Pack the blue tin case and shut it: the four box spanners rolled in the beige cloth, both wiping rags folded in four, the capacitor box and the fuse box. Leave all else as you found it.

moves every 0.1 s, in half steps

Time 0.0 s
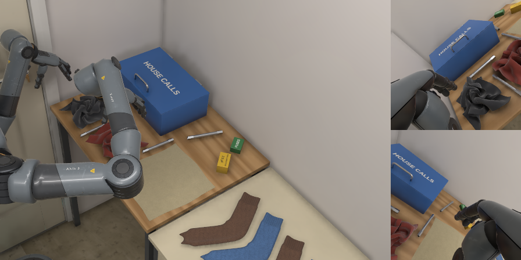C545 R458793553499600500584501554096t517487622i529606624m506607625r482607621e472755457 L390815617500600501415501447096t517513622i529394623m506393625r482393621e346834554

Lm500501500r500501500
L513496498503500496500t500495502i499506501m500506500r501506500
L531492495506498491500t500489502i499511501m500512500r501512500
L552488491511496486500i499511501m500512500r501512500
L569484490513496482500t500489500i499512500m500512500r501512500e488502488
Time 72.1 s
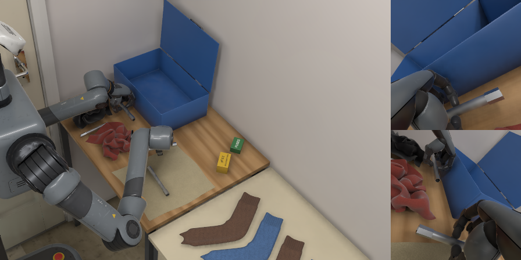C545 R489850572504599514504486599002t517532607i525556609m506545565r487543558e468816457 L453852624504600504433506426005t517470607i525441609m506456565r487459558e354834573

R503494462506528499500
R503492462506528499500
R503494462506530499500
R502496464506530499500
R500498467507530497500
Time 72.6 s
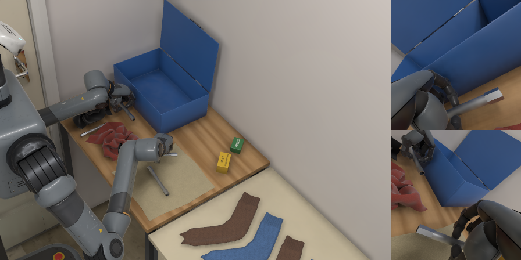C545 R490848563508598518529480594002t517532607i525556609m506545565r487543558e457822446 L453852624504600504433506426005t517470607i525441609m506456565r487459558e354834573

R497502471507528497500
R497504473506528499500
R496506475506530499500
R494508475507530497500
R494508475507530497500
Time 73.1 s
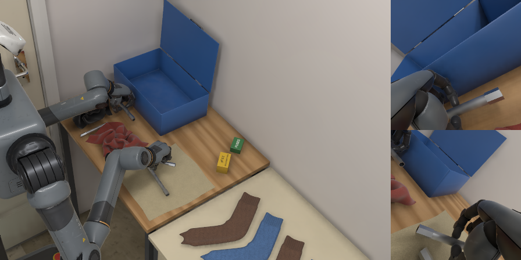C545 R490849554516596521556473579002t517532607i525556609m506545565r487543558e441828443 L453852624504600504433506426005t517470607i525441609m506456565r487459558e354834573

R494508477506530499500
R494508477506528499500
R496508475507528497500
R496508475509530497500
R494508477508530499500
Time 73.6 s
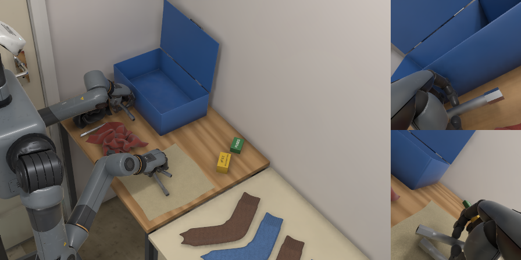C545 R489851547523595523575468558002t517532607i525556609m506545565r487543558e423832443 L453852624504600504433506426005t517470607i525441609m506456565r487459558e354834573

R494508477506530499500e446504507
R496508475506530499500 Lt501498500i500504498m500499500r500499500
R496508475506530499500
R496508477506528499500
R495506481504524499500e468498507 Lt501496499i500505498
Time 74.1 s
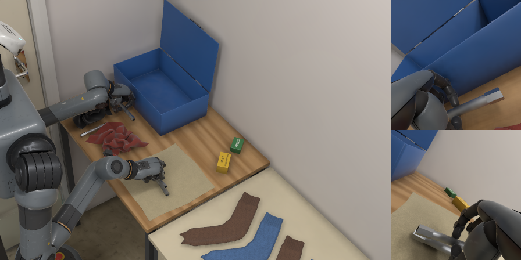C545 R488853541529593521587465535002t517532607i525556609m506545565r487543558e409832446 L453852624504600504433506426006t517471608i525442609m506455565r487458558e354834573

R497504485504518499500e486498500
R499502492502510498500e496498497
hold
hold
hold
R498504500500500498500
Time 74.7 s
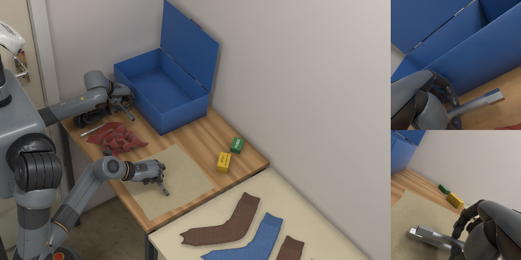C545 R488854539532593520589463527002t517532607i525556609m506545565r487543558e407832446 L453852624504600504433506426006t517471608i525442609m506455565r487458558e354833573

R498508500503500496500
R500512500505502495500
R500514500505502493500
R500514500505502493500
R498516498505502493500
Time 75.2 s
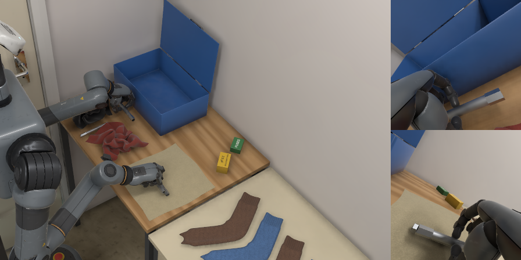C545 R488857539538590523587457524002t517532607i525556609m506545565r487543558e405831444 L453852624504600504433506426006t517471608i525442609m506455565r487458558e354833573

R498514500503502494500
R498510500503500496500
hold
hold
hold
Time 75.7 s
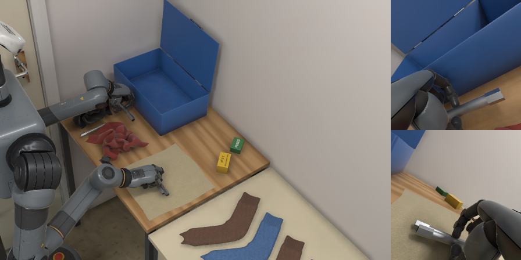C545 R487859539540588525586455523002t517532607i525556609m506545565r487543558e404831443 L453852624504600504433506426006t517471608i525442609m506455565r487458558e354833573

Rt501503499
Rt501501500i500499499m500499502r500499502
Rt500498501i500505500m500499507r500499505
Rt500495501i501508500m500499508r500499505
Ri501509500m500500507r500500506
Rt500494500m500500504r500499504
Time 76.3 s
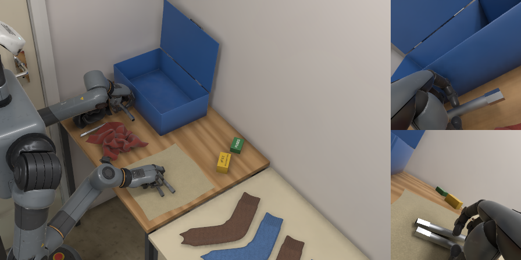C545 R488859539540588525586455523006t517531607i525563609m506543573r487541564e404831443 L453852624504600504433506426006t517471608i525442609m506455565r487458558e354833573

R500504500t500494501i500502500r500499503
hold
Rt500494502
hold
Rt500494501
Rt500494501
hold
Lt501495498
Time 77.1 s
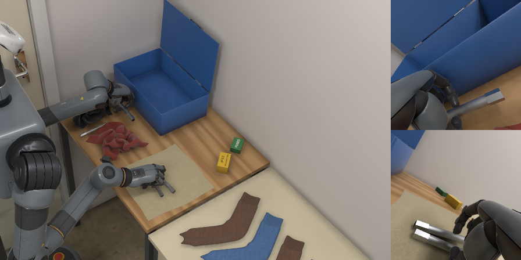C545 R488858539539588525586455523010t518528607i526565609m506543575r487540566e404831444 L453852624504600504433506426006t517471608i525442609m506455565r487458558e354833573

R498500498
R496490497500502498500
R497474495498502500500t499496501
R499460494497500504500t500501500
R499454492494500509500t500503500e516504501
